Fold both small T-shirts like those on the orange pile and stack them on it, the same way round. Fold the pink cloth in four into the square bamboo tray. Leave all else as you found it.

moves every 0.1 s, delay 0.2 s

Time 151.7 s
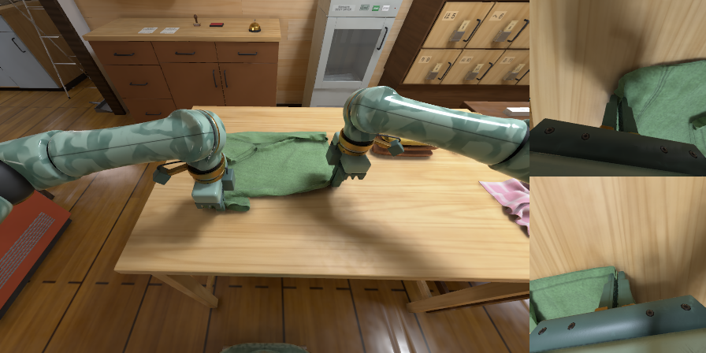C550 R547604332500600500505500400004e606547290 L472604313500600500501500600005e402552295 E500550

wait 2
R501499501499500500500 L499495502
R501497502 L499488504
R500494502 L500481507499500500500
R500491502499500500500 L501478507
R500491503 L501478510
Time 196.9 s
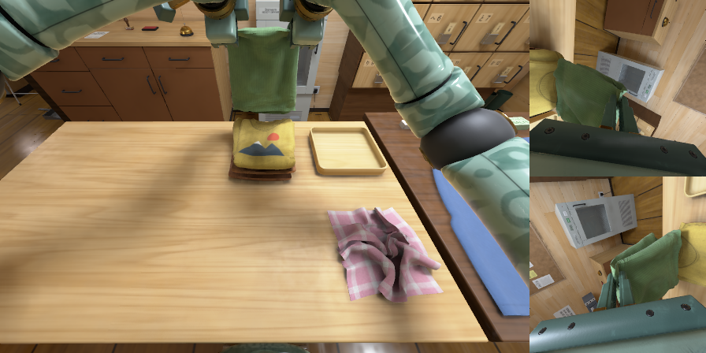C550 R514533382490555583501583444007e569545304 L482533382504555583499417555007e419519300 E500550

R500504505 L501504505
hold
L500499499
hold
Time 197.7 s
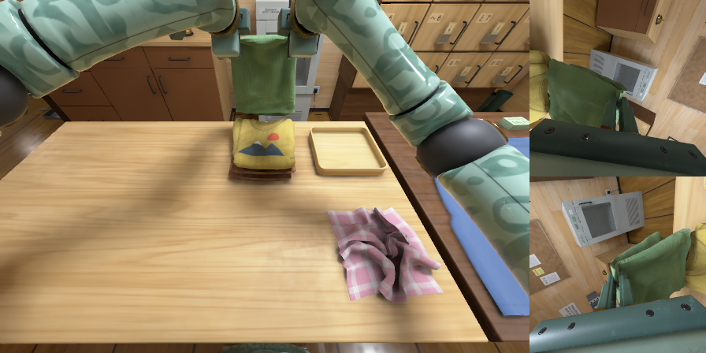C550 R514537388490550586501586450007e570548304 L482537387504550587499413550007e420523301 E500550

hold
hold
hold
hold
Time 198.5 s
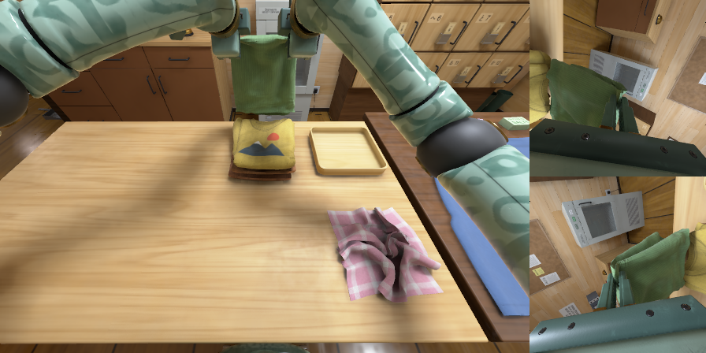C550 R514537388490550586501586450007e570548304 L482537387504550587499413550007e420523301 E500550

hold
Re507492500
R499499499e515482499
R499499499500499500500e518472499 L500499499
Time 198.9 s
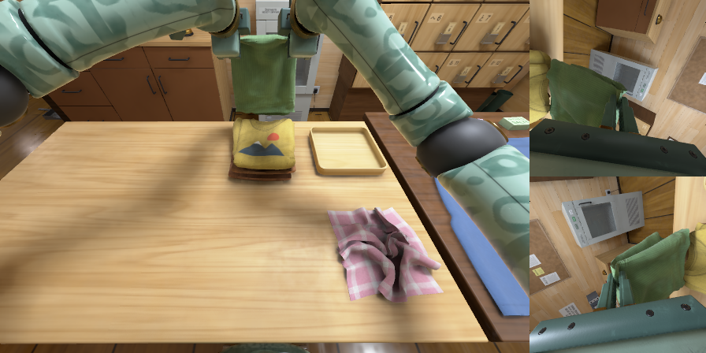C550 R514537388490550586501586450007e570548304 L482537387504550587499413550007e420523301 E500550

R499500498e517469498
Re515469497
R499500498e512469496
Re509468495
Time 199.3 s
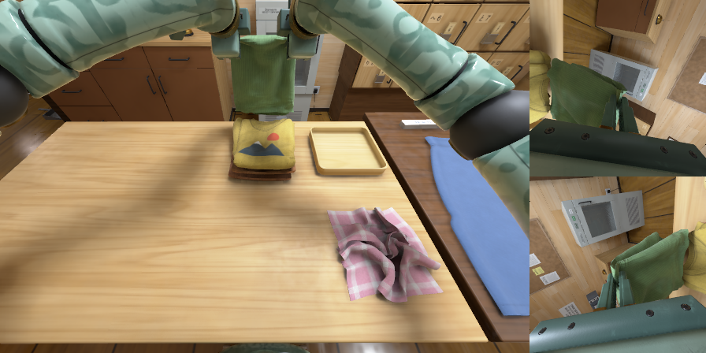C550 R514537388490550586501587450007e576538304 L482537387504550587499413550007e420523301 E500550

Re507469494
R500499499
R500500499e500491499
R500500499499500500500
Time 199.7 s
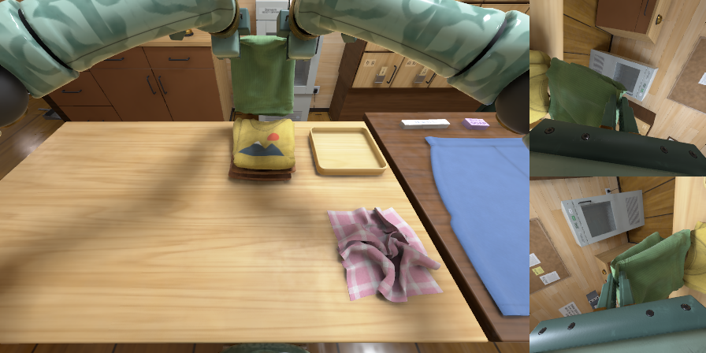C550 R514537388490549587501587451007e580525302 L482537387504550587499413550007e420523301 E500550

hold
hold
hold
R500500499 L500500499
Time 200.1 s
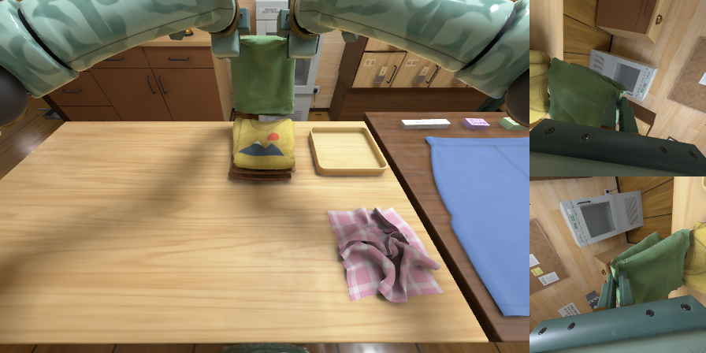C550 R514537388490550586501586450007e580523301 L482537387504550587499413550007e420523301 E500550

R500504499 L500504499
R500509497 L500508497
R500513495 L500513495
R500515492 L500515492
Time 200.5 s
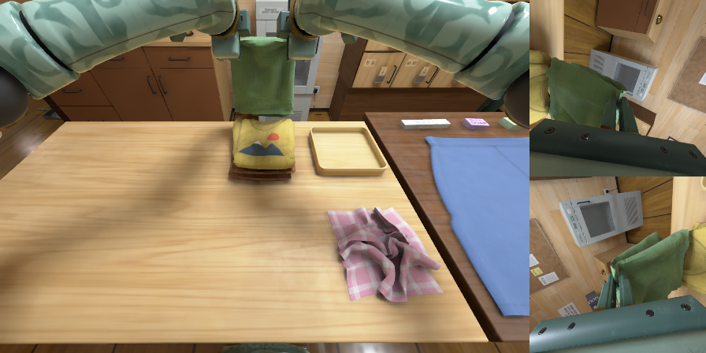C550 R514538388490550586501586450007e580523301 L482538387504550587499413550007e420523301 E500550

R500514488 L500514488
R500511484499500500500 L500511485499500500500
R501509481 L500509482
R501509480499500500500 L501508480499500500500e492498497
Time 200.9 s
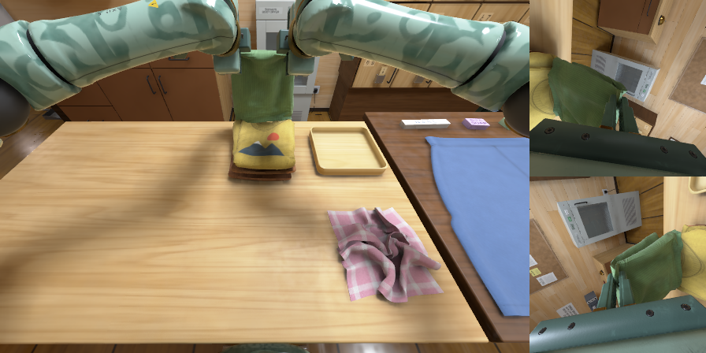C550 R514544384490550586501587450007e582526301 L482544383504550587499413550007e417526301 E500550

R500510480498500500500 L500509480498500500500
R500510481497500499500 L500510481
R500511481 L500511482497499500500
R500511482498500500500 L501511482
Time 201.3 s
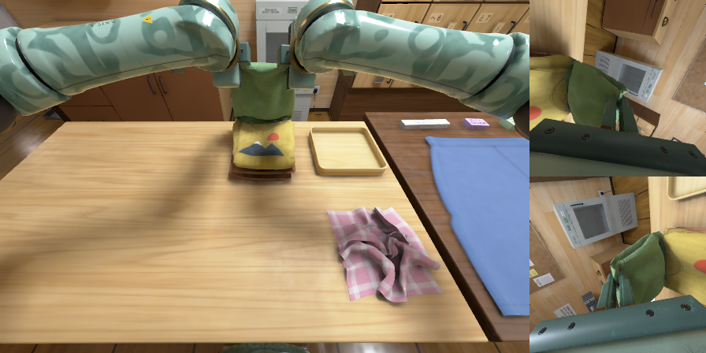C550 R514549376490552585500585448007e586528300 L482548376504552585499415552007e414526300 E500550

R501511482497500500500 L501511482498500500500
R501511482 L500512482498500500500
R500512483498500500500 L500513483498500500500
R500513484498500500500 L501513484498500500500
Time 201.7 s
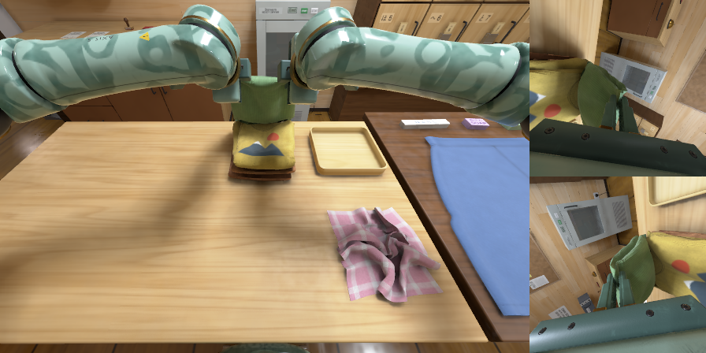C550 R515554369490555583501583445007e588529299 L482553368504554584499416554007e412528299 E500550

R500513484e505500498 L500513484498500500500
R500513484499500500500e505500498 L500513484
R500513484499500500500e504503499 L500513484499500500500
R500514484498500500500 L501513485499500500500
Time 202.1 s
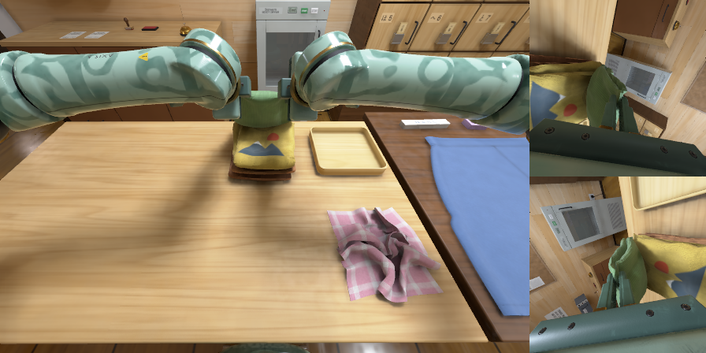C550 R515559362490556582501582443007e590530299 L482559362504557582499418557007e410529299 E500550

R500514484498500500500 L501514485498500500500
R501513484 L500514485
R501514484499500500500 L500514485499500500500
R500515485498500499500 L500514485499500500500
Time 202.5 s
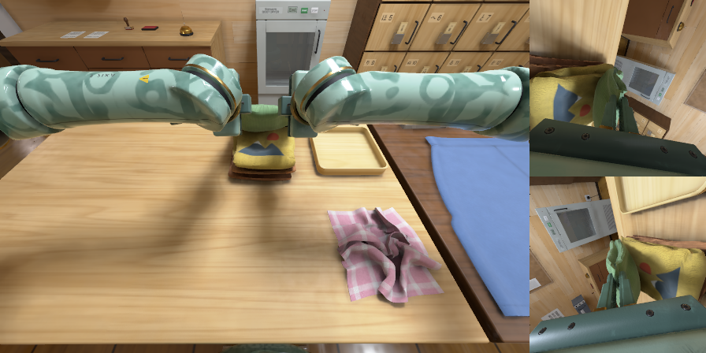C550 R515565356490558581501581442007e592531298 L482565355504558581499419558007e409531299 E500550

R500515485497500499500 L500515485498500500500
R500515485 L500515485498500500500
R500514485498500500500 L500514485498500500500
R500515485 L501515485498500500500
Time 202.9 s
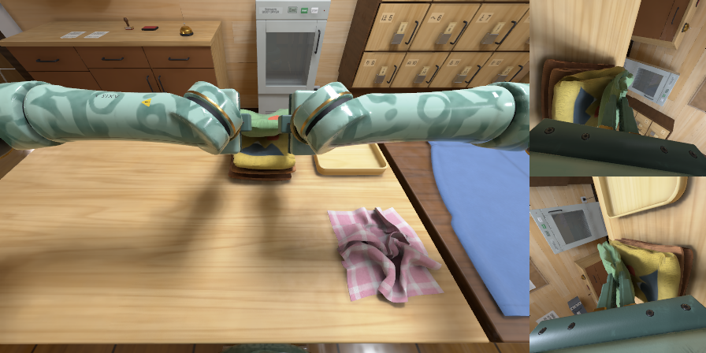C550 R515571350490560579501580440007e593534298 L482571349504560580499420560007e408534299 E500550

R500514485499500500500 L500515486
R500514485 L501514486
R501511488 L500510488
R500508491 L500508490
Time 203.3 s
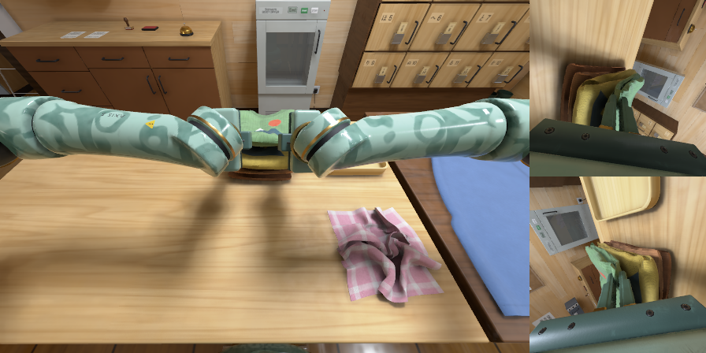C550 R515577344490561578501579439007e593537298 L483577343504561579499421561007e408537299 E500550

R500503495
hold
hold
hold
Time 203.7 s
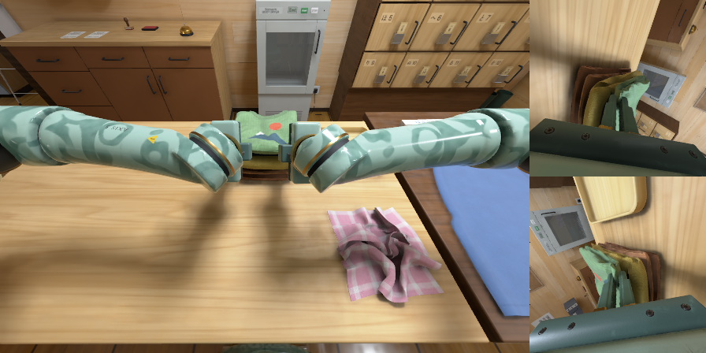C550 R515580341490561578501579439007e593539298 L483580340504561579499421561007e408539299 E500550

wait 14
R500500500500500500511 L500500500500500500511
R500499502500500500527 L500499502500500500527
R500496503 L500496503e501494500
R500494502 L500494502
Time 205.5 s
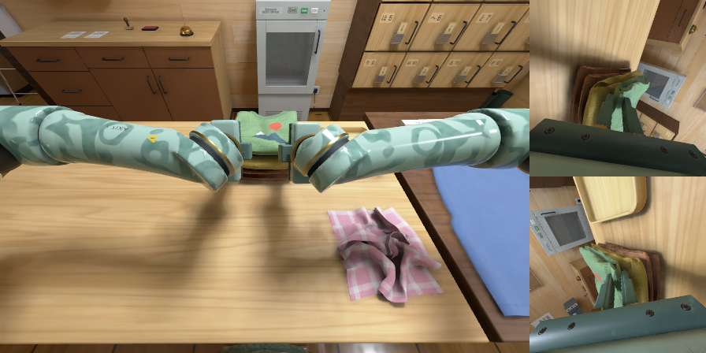C550 R515580341490561578501579438027e593539298 L483580341504561579499421562030e408539299 E500550

R500494497 L500494496
R501497491 L500497490
R501497485497500500500 L500497485497500500500
R500497481494500500500 L501496482494500500503
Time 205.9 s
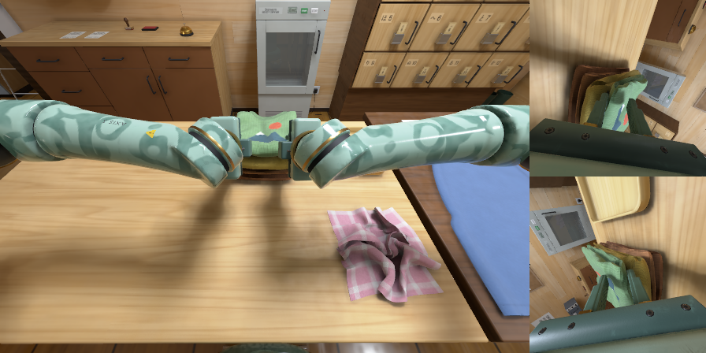C550 R515579341490561578501579439034e593538298 L483579340504561579499421562034e409537299 E500550

R500494478490500500500 L501494478490500500500
R501492477487500499503 L500493478487500500500
R506491483485500499500 L495492485485500501500
R510492490485500498500 L490492493485499501500
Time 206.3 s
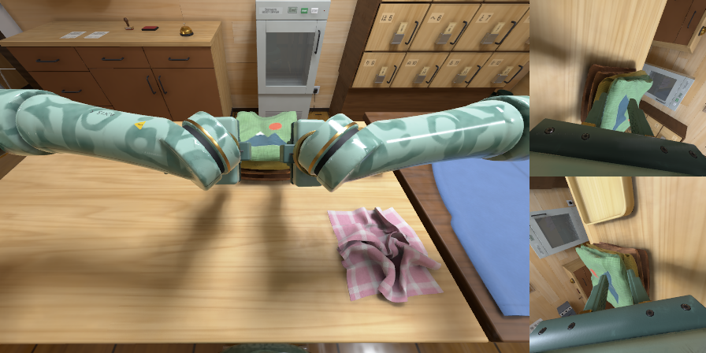C550 R515577333490569572501572431034e593535298 L483577333504569572499428569037e409534299 E500550

R513492494485501498500 L488492497485499501500
R513492494485501498500 L488492497485500500500
R513491493485501498500 L488491497485500500500
R514491494485500498500 L488491497485500501500
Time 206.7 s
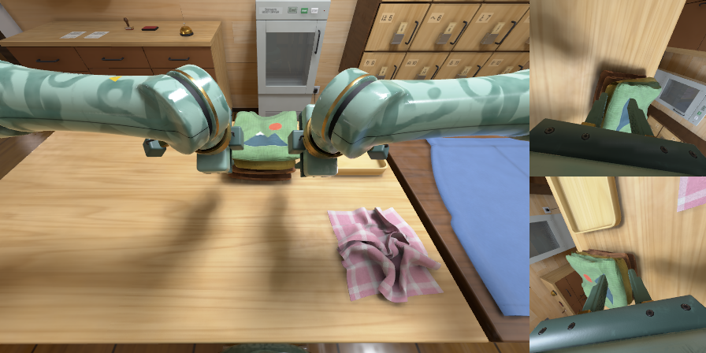C550 R519574329492583555502556417037e596528296 L479574330503583556499444583037e406528297 E500550

R514491494486500498500 L488491497485500501500
R514491493486501498500 L488491496485500501500
R513491493485501498500 L488491496486499501500
R513491493485501498503 L488490497486499501503
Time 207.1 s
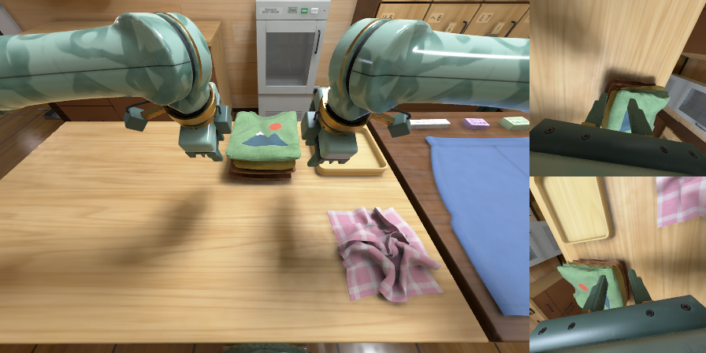C550 R525570326495593537503537407037e599524293 L474570329502593536499464593037e402524294 E500550

R513491493485500498500 L488491497485500501500
R513490493485500498500 L487490497485500501500
R513490493485501497500 L488490496485499501500
R513490493487501497500 L489490496486499501500
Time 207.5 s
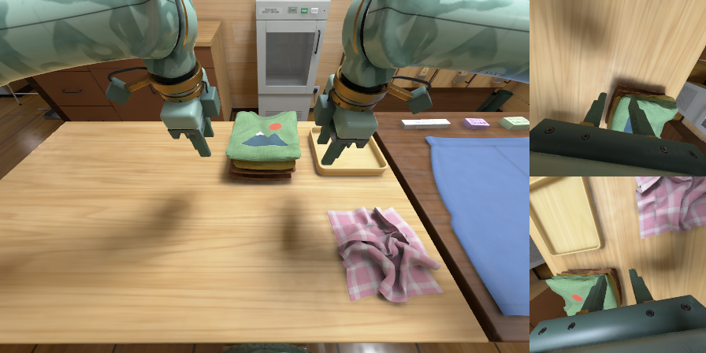C550 R531567324497599516503516401040e601520291 L469567327501599516499484599040e401521293 E500550

R508494495491500499500 L493494497491500500500
R503497498
hold
hold
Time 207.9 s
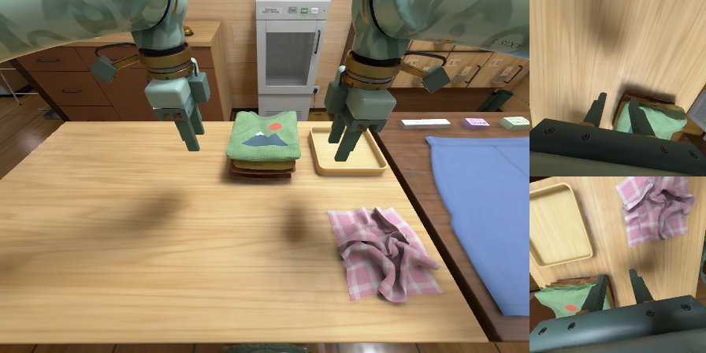C550 R535564322499600500502500400040e600516290 L465563326501600500498500600040e402518292 E500550

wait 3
L500500500
hold
L500500499
hold
R501500499 L501500498
R508500497 L508500494
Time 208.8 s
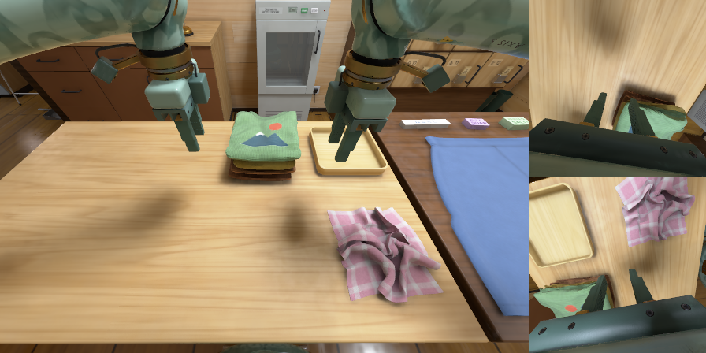C550 R535564322500600500502500400040e600516290 L465564326500600500498500600040e402518293 E500550

R517500494500498500500 L517500489
R528500490500496500500 L529500483
R534502488501495500500 L537501479500499500500
R536504488501496500500 L540503477
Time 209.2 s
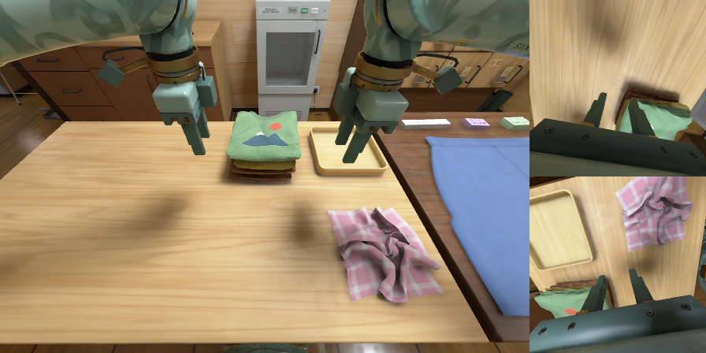C550 R539564320500600500504500400040e603517289 L470564323500600500498500600040e403517293 E500550

R534505489500496499500 L539505478500499500500
R532506489500495499500 L539506481
R529507490500495500500 L538507483
R527508491500495500500 L538508484500499500500
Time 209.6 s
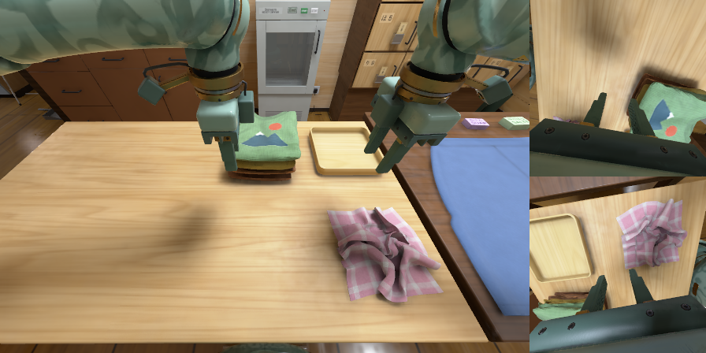C550 R554566316500600500510500401040e615520280 L486566315500600500497500600040e414514297 E500550

R525509492500495499500 L538509485500499500503e534505508
R522509493500495499500 L537510488e533508507
R520510494500495500500 L537511490500499499500e534507505
R517511495500495500500 L537511492
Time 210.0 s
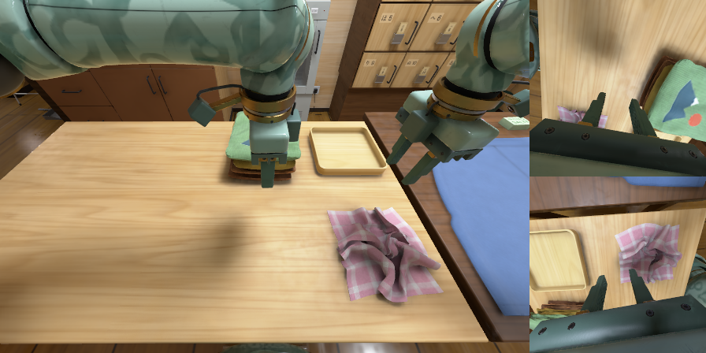C550 R565569312500600500518500402040e623525271 L502570309499600500496500600043e428514301 E500550

R514512496500496500500 L536511493
R511514497500496500500 L535514495
R510516497500496500500 L535517496
R510520497500497500500 L535521498
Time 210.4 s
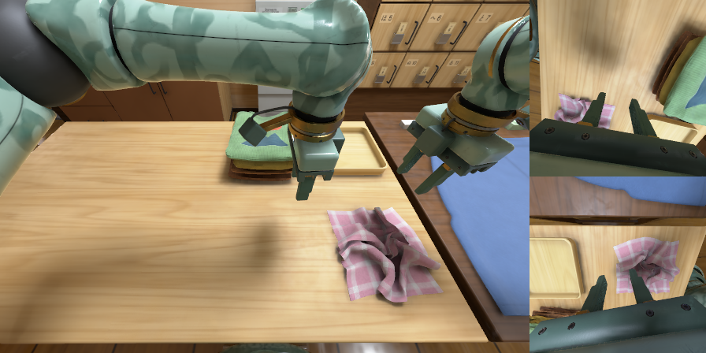C550 R572574310499600500525500403040e628529265 L517574306500600500495500600043e443516302 E500550

R509523498500497500500 L535523500
R506526498500497500500 L533526501
R504526499500497500500 L531527503500500499500
R503522499501498500500 L526523503
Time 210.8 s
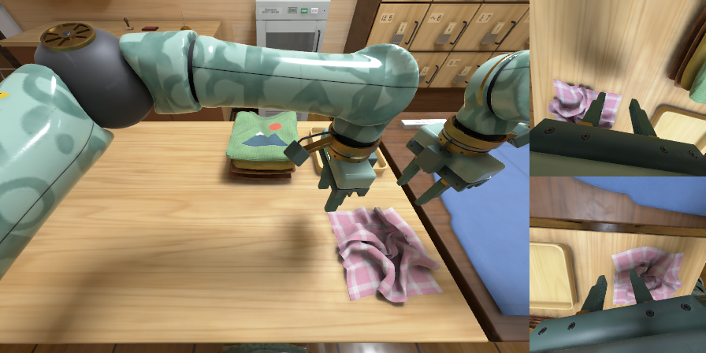C550 R576584309499600500529500404040e630534262 L531583306500600500495500600043e458522301 E500550

R502516500501498500500 L519517503
R500509499 L510509502
L503503501500500500500
hold
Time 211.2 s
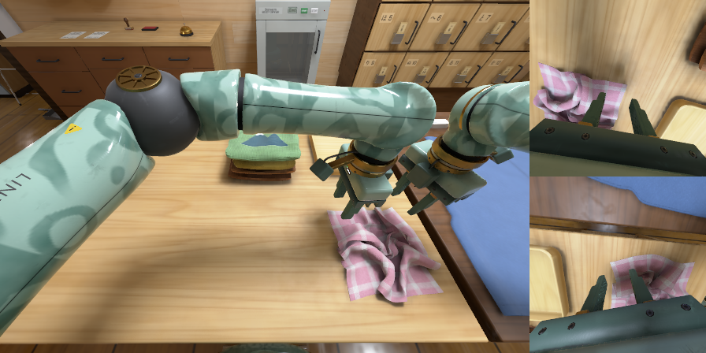C550 R577592309499600500533500405040e631538260 L541592307500600500495500600043e469530299 E500550

hold
hold
hold
L499499500
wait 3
R500502500 L500502500
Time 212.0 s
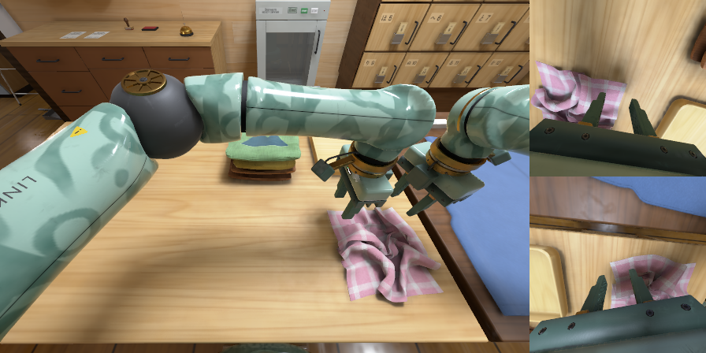C550 R577593309499600500533500405040e631538260 L541593307500600500495500600043e470531298 E500550

R500505500 L500506500
R500509499 L499510499
R499512499 L499512499
R499514499 L500514499
R500514499 L500514499
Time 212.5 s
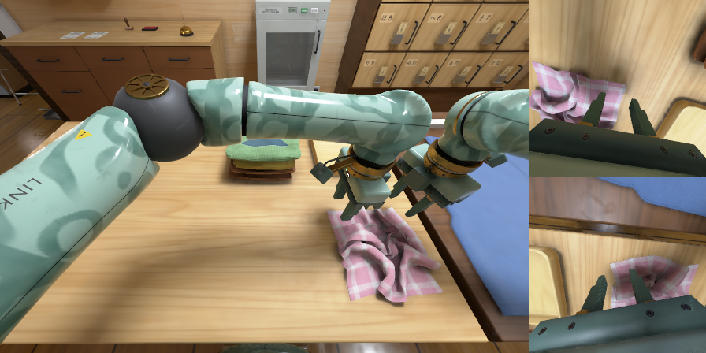C550 R577595309500600500533500406040e631539260 L541595307500600500495500600043e470532298 E500550

R500514499 L499514499
R500513499 L499514499
R499511499 L500511500
R500507500 L500508500
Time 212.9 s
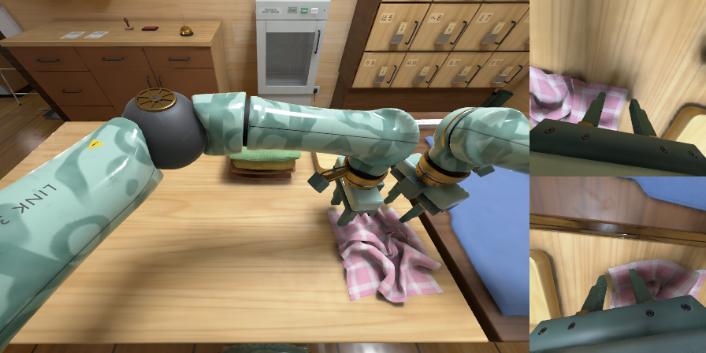C550 R577601309500600500533500406040e631541260 L541601307500600500495500600043e470536299 E500550

R500503500
hold
L500502500
hold
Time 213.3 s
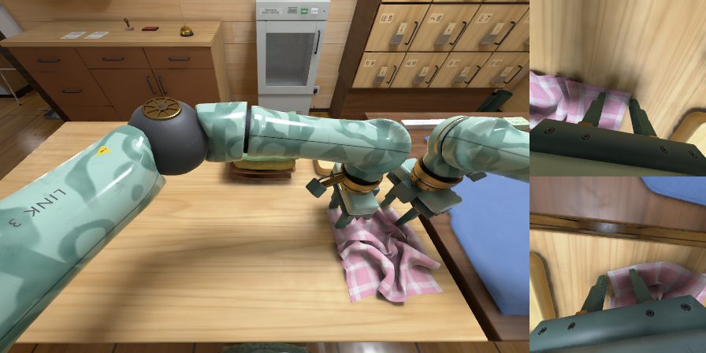C550 R577604309500600500533500405040e631543261 L541604307500600500495500600043e470539299 E500550

R500503499500500500496 L500502500501500500494
L500502499
R500503499501500500495 L500502500501500500490
R500502499501500500492 L500502499
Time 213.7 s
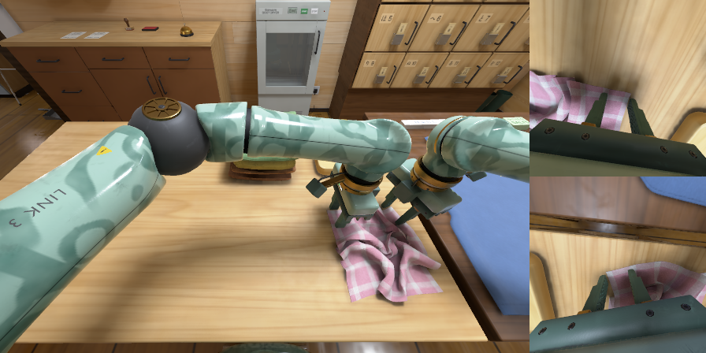C550 R577604309500600499533499406036e631543261 L541604307500600500495500600037e470539299 E500550

R501503499500500501490 L499502500500500500497
R501503499500500501497 L500502500
R501502499500500500497 L500502500501499500495
L500502499
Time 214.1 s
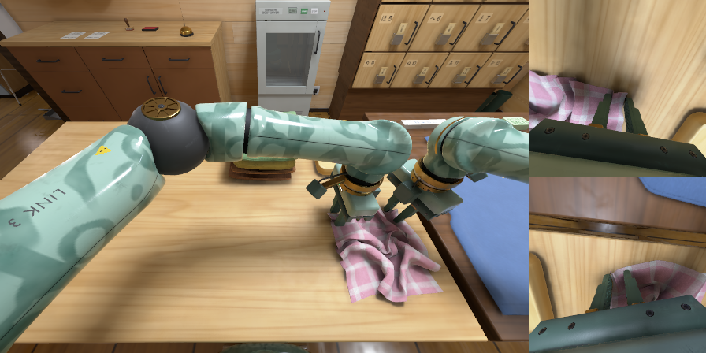C550 R577604309500600500533500406023e631542261 L541604306500600499495501600025e470538299 E500550

R500502499500500501490 L500502499501500500494
R500502499501500501495
R500503499501500500497 L500502500500500500495
R500503498 L500502499
